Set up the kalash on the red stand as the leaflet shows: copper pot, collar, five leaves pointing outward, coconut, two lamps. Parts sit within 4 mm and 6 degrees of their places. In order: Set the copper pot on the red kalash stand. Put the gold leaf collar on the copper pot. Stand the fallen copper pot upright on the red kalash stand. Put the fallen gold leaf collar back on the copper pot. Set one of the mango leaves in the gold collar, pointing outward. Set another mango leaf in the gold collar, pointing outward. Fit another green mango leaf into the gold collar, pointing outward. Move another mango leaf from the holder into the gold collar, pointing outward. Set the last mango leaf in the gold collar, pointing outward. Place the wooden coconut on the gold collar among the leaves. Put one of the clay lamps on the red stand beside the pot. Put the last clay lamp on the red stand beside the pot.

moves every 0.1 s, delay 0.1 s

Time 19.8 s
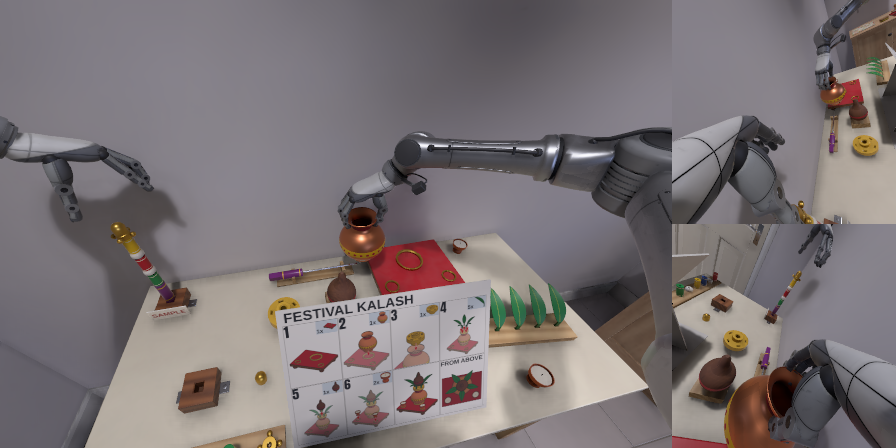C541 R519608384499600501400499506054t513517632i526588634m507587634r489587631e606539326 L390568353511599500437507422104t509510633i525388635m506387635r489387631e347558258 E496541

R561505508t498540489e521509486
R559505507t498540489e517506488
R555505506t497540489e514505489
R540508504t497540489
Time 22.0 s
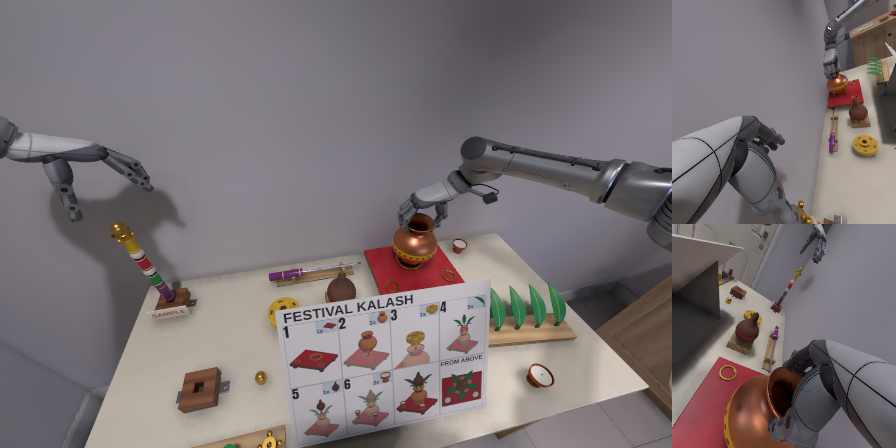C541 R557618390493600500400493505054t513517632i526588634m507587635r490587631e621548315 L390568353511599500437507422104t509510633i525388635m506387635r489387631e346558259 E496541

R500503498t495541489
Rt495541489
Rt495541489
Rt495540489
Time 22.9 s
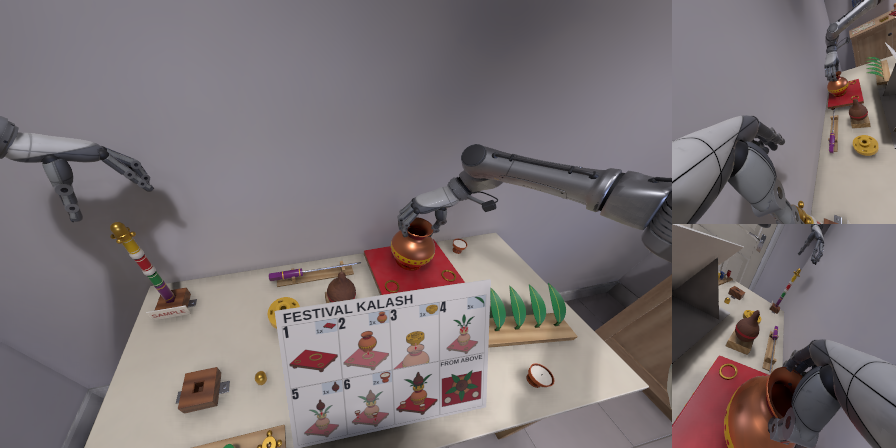C541 R557622389491600500401491506056t513515632i526588634m507587635r490587631e622551315 L390568353511599500437507422104t509510633i525388635m506387635r489387631e346558259 E496541

R501499499t500501500i499500500
Rt500502500i499499500m500501500r500501499
Rt500501500i500500499m500501500r500501500
Rt500497500i500503500m500505500r500505500
Rt500498500i500502500m500503500r500504500
Rt499494501i499505500m500506500r500507500
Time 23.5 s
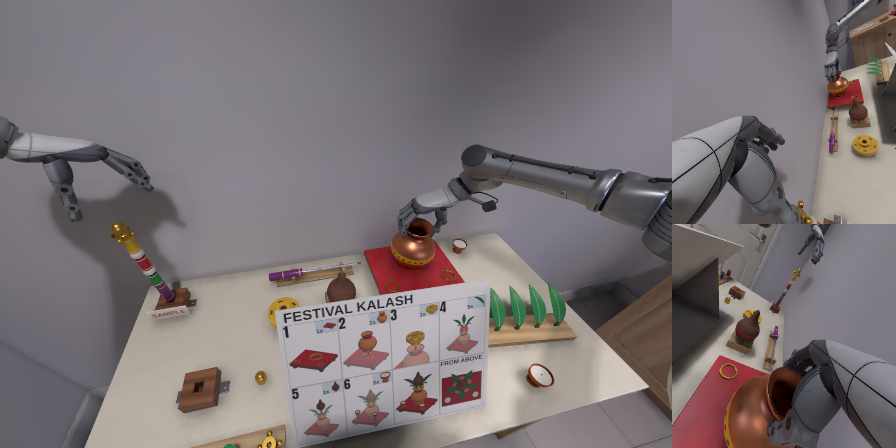C541 R557622390491600500401491506062t512512632i526592634m507590635r489590631e622551315 L390568353511599500437507422104t509510633i525388635m506387635r489387631e346558259 E496541

Rt499493501i498508500m500507500r500507500
Rt498490501i498512500m500510500r499509500
Rt498490500i499510500m500511500r499509500
Rt498489500i500507501m499511500r500510500
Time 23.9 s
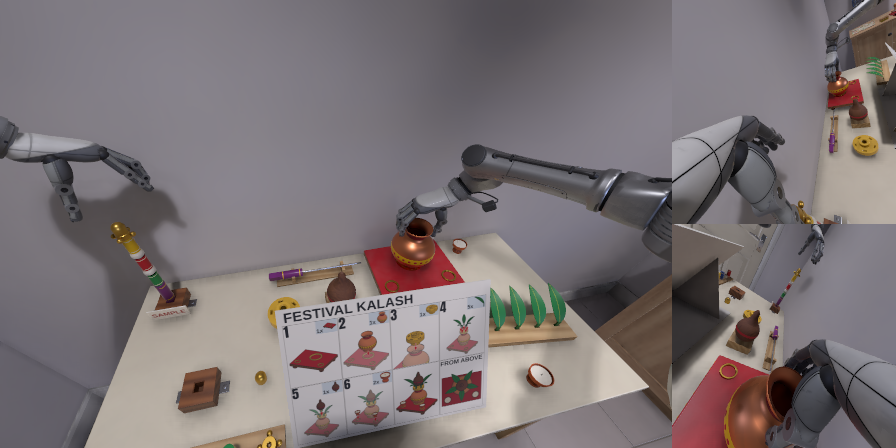C541 R557622390491600500401491506080t511504633i525602635m507599635r489599631e622551315 L390568353511599500437507422104t509510633i525388635m506387635r489387631e346558259 E496541

Rm499507500r500507500
hold
hold
hold
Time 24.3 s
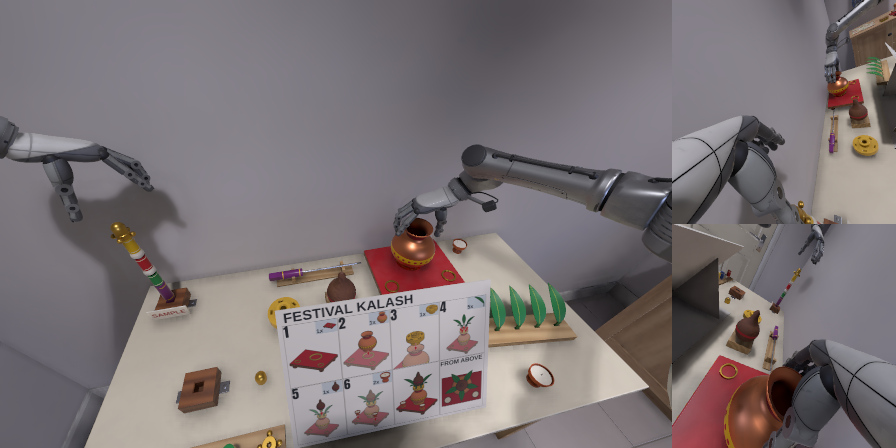C541 R557622390491600500401491506099t509493633i525609636m506609635r489609631e622551315 L390568353511599500437507422104t509510633i525388635m506387635r489387631e346558259 E496541

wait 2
R501486499500499500500
R501473498500498500500e500487501
R496465495500497500500e499482501 Le501501503
R487467491500496500500t500499500i500502499m500501500r500502500e497485504
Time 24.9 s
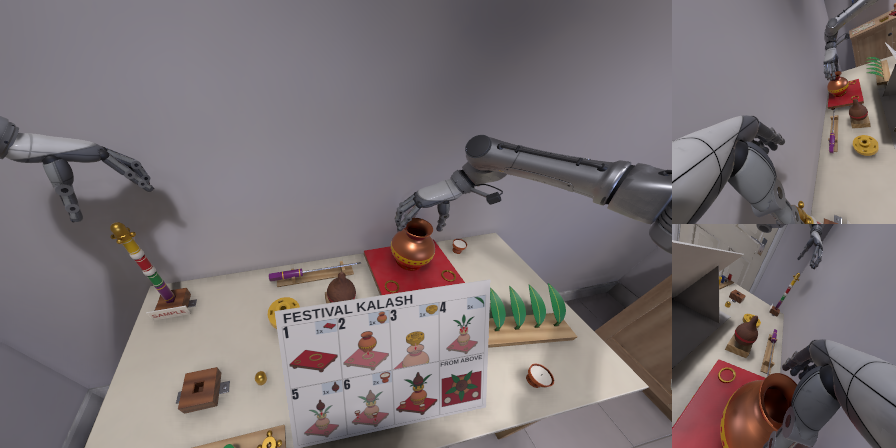C541 R557615389491600500400491504099t509493633i525609636m506609635r489609631e622548314 L390569353511599500437507422104t509510633i525388635m506387635r489387631e346558259 E496541

R469482484500492499500t500497500i500504499m500504500r500504500e492492506
R453499478500489499500e485500514
R446508475500488498500e481505517
R444509474500487499500e477505519
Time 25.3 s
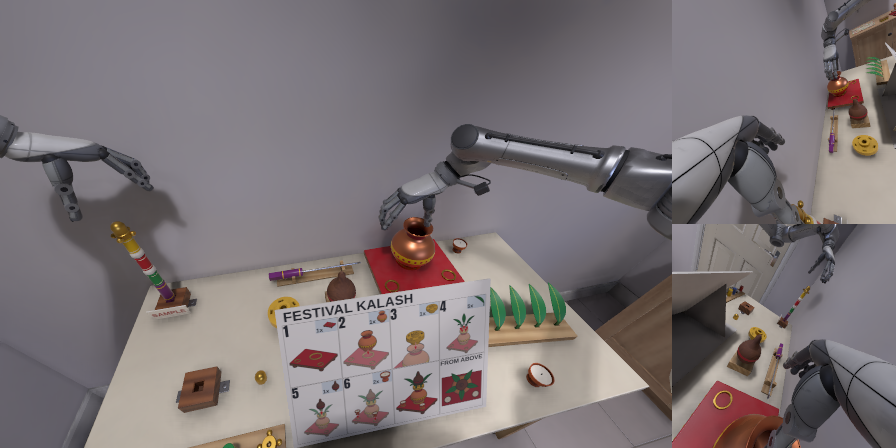C541 R542609382492600499401492491104t509490633i525613635m506613635r489613631e620543317 L390568353511599500437507422104t509510633i525388635m506387635r489387631e346558259 E496541

R446512472500487499500
R446513473501487499500
R447516473500488499500e469511521
R448518474500488499500e465511521
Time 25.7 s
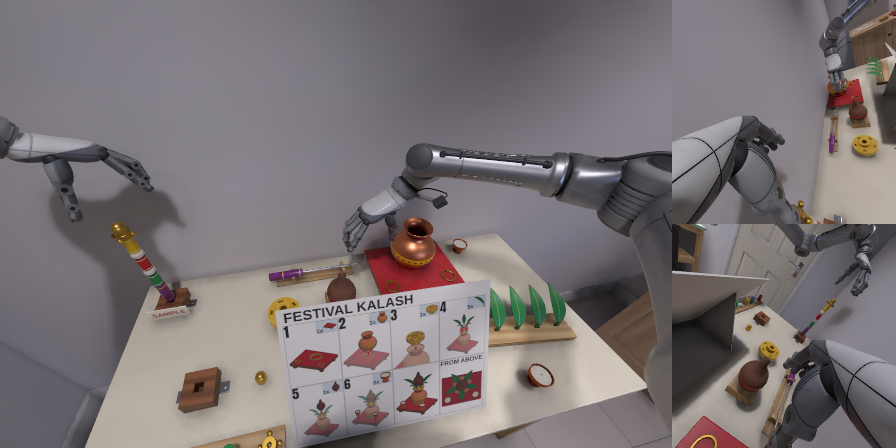C541 R518615371496600498404495472104t509490633i525613635m506613635r489613631e610546325 L390568353511599500437507422104t509510633i525388635m506387635r489387631e347558259 E496541

R449519475501488500500e462515520
R449519475501488500500e459516519
R449518474501488499500e458515517
R448519474501488499500e453516516
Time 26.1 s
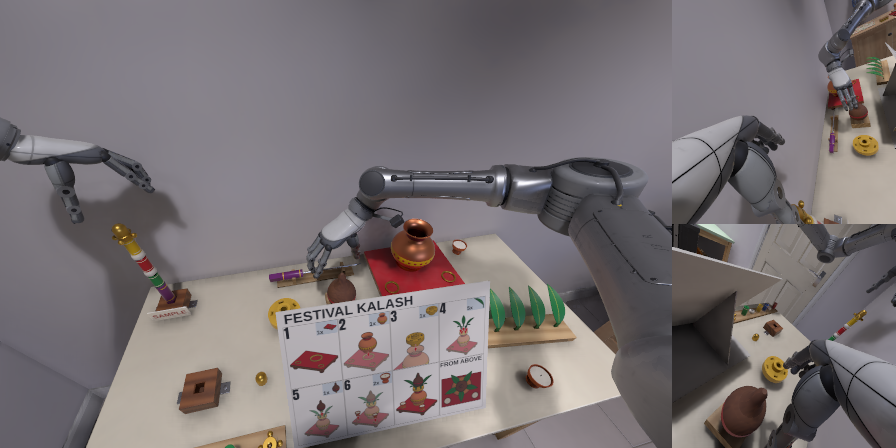C541 R496625360498600498411497455104t509490633i525613635m506613635r489613631e594552333 L390569353511599500437507422104t509510633i525388635m506387635r489387631e347558259 E496541

R448518474502487500500e452516513
R449519474501488500500e450516510
R453521476501489500500e449518507
R459524479501490500500e453520503
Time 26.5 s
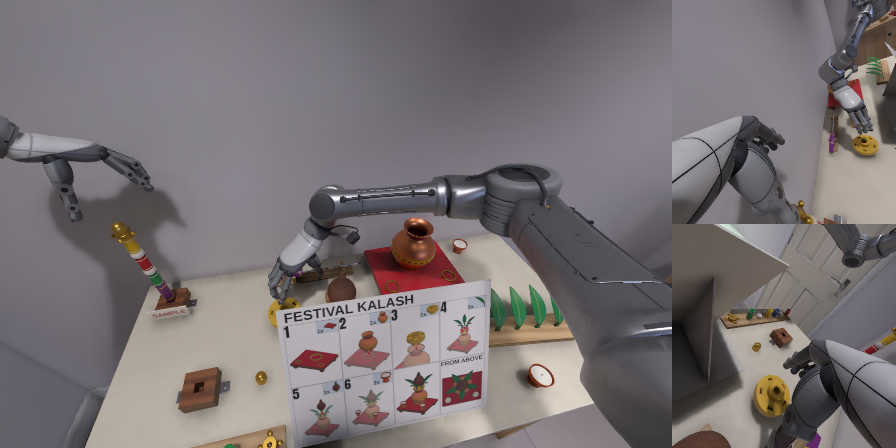C541 R473633349500600499421499439104t509490633i525613635m506613635r489613631e573557339 L390568353511599500437507422104t509510633i525388635m506387635r489387631e347558259 E496541

R475525486501494500500
R490523494501498500500
R499514498
R502504499501500501500
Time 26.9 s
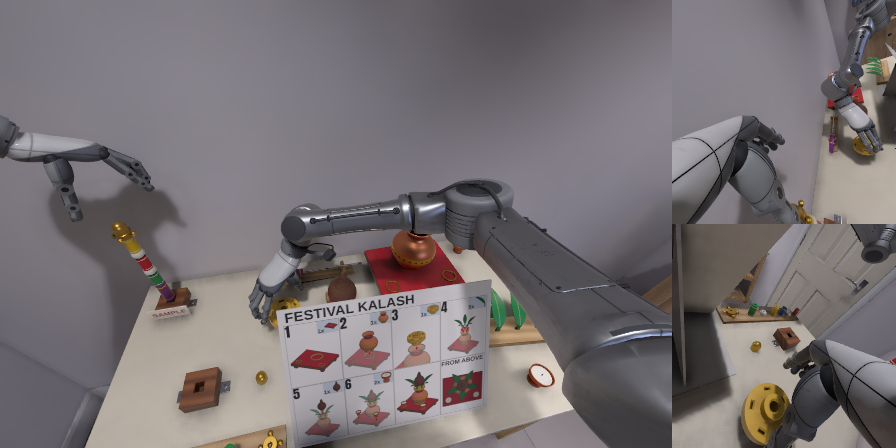C541 R464644344501600499426500433104t509490633i525613635m506613635r489613631e560565339 L390568353511599500437507422104t509510633i525388635m506387635r489387631e347558259 E496541

hold
hold
R500511500t500503500i500498500m500498500r500498500
R501522501t501505501i500495501m500494501r500495500
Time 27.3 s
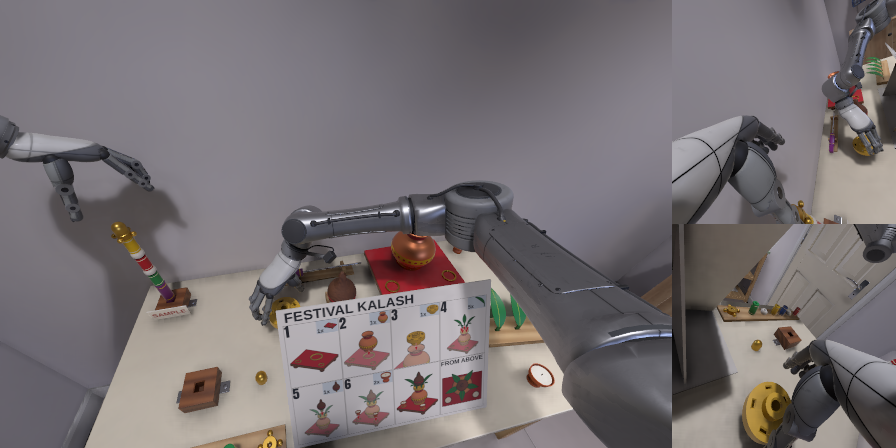C541 R464644345500600500426500433104t509490633i525612635m506613635r489613631e560566339 L390568353511599500437507422104t509510633i525388635m506387635r489387631e347558259 E496541

R501525500t501506500i500494500m500494500r500495500
R501522500t500502500i500497500m501500500r500496500e492512497
R501513499t500510501i500495501m500498500e494507498
R501503499t500501500i500499500m500498500
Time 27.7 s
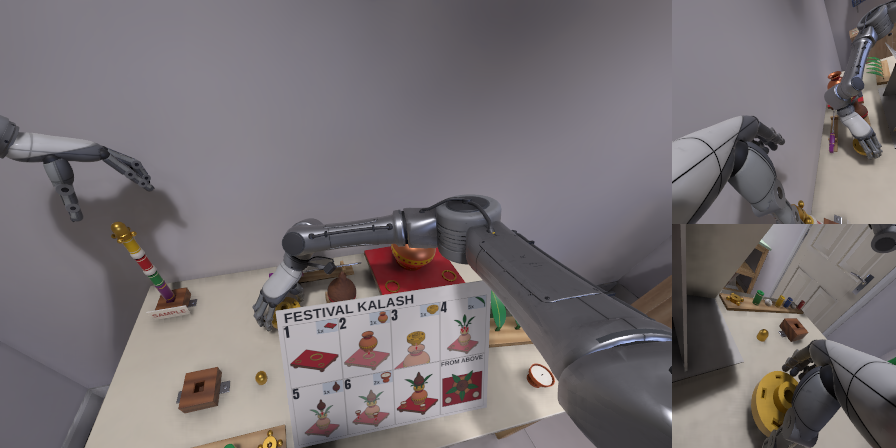C541 R464655345500600500426500433095t510496634i525606635m507609635r489607631e557572337 L390568353511599500437507422104t509510633i525388635m506387635r489387631e347558259 E496541

Rt500499500r500499500
R501499499
Rt500501500i500499500m500499500r500498500
Rt501504500i500496500m500495500r500495500
Ri500495500r500495500
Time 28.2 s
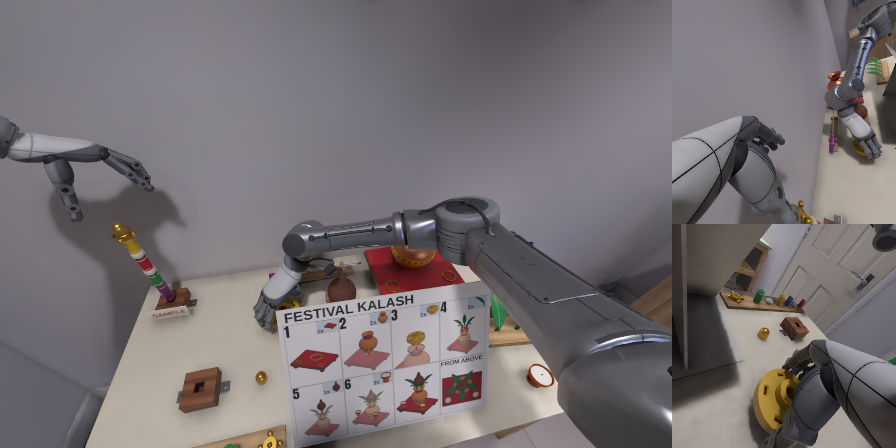C541 R464655345500600500426500433092t510497634i525605635m506606635r489606631e557573337 L390569353511599500437507422104t509510633i525388635m506387635r489387631e347558259 E496541

Rt501504500i500495500m500495500r500495500
Rt500499500i500495500m501500500r500495500
Ri501500500m500501500r500495500
Rt501518501i500492501m500495500
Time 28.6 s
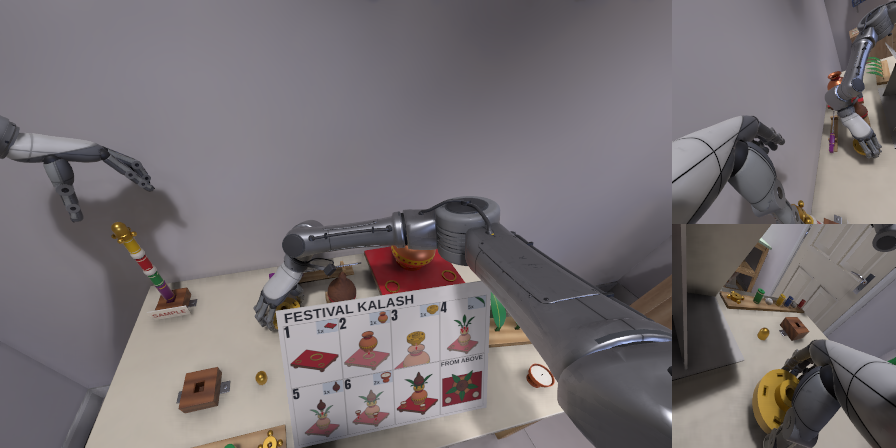C541 R464655345500600500426500433085t510500634i525599635m506602635r489599631e557573337 L390569353511599500437507422104t509510633i525388635m506387635r489387631e347558259 E496541

Rt502539497i499482500m500489499
R501497499t504551492i498472498m500484499
R501485499t503548492i498471498m500484499r500492500
R501472499t503547491i498469497m500482498r500491500
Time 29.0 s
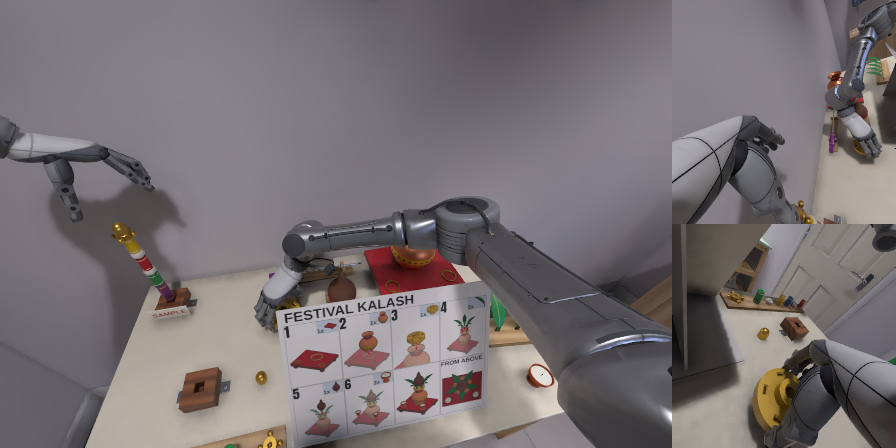C541 R464655345500600500426500433080t511504634i526599636m506602635r489597631e557573337 L390569353511599500437507422104t509510633i525388635m506387635r489387631e347558259 E496541

R501461499500501500500t503547491
R501455499t503547491r500492500e506475505
R502453500t503548492i497471498m500484499e504472505
R501453499t503549492e503472504
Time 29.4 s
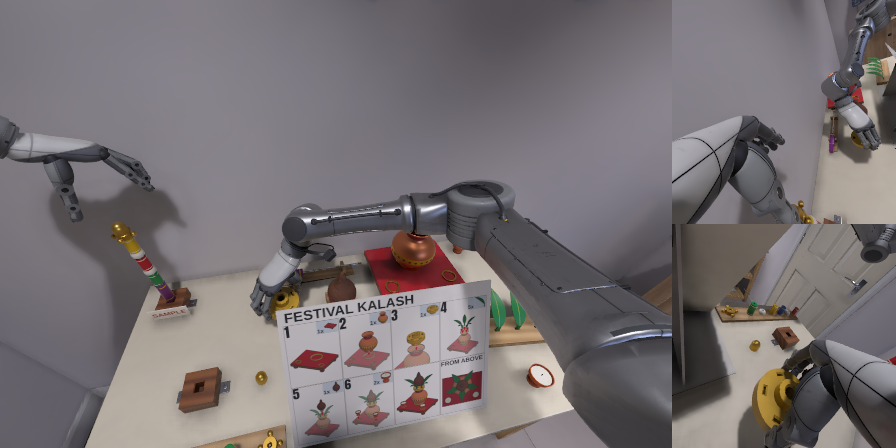C541 R464640345500600501425500434079t511503634i526598636m507601635r489595631e560564339 L390568353511599500437507422104t509510633i525388635m506387635r489387631e347558259 E496541

R501453499t503548492e502473503
R503454500t503549492e503475502
R512458505499503500500t503549492e513479500
R524464511499506500500t503549492e523482498
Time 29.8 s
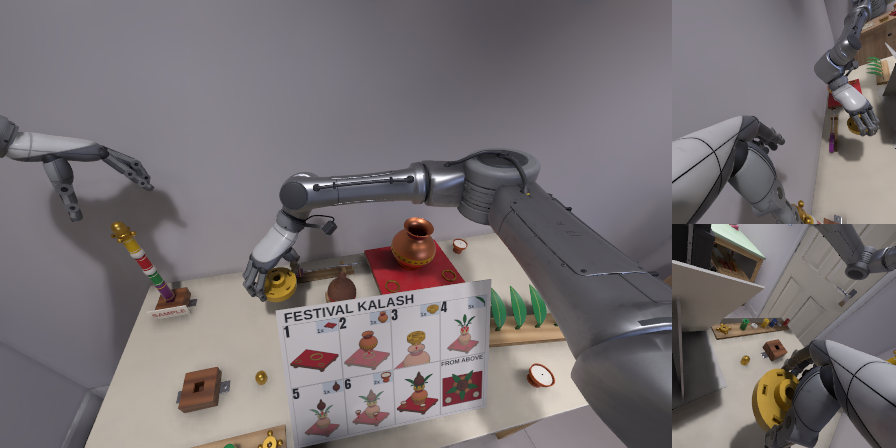C541 R464619345500600501425501434079t511503634i526598636m506601635r489595631e563550341 L390568353511599500437507422104t509510633i525388635m506387635r489387631e347557259 E496541

R539475518499510500500t503549492e535483495
R551485523499513500500t502549492
R556488526500514500500t502548492
R556489526500514500500t502548492e546494485
